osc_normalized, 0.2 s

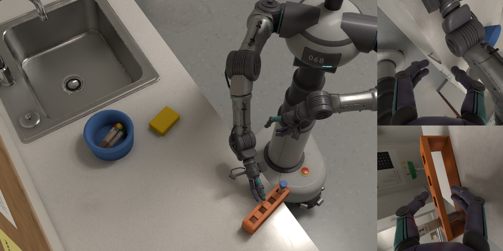R 539 -90 46, 77 51 -39, -32 -21 -92, 32, tips 0 -22 96, 8 21 97, -8 21 97. L 361 -96 142, 11 -60 -79, 7 -79 61, 32, tips 0 22 96, 8 -21 97, -8 -21 97. Camera 1126 -137 1387, -49 -14 -86, -25 97 -1

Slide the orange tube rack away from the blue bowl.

[-0.138, -0.088, 0.046, 0.000, 0.000, 0.000, 0.22, 0.000, 0.000, 0.000, 0.000, 0.000, 0.000, 0.000, 0.000, 0.000, 0.000, 0.000, 0.000, 0.000, 0.000, 0.000, 0.22, 0.000, 0.000, 0.000, 0.000, 0.000, 0.000, 0.000, 0.000, 0.000]
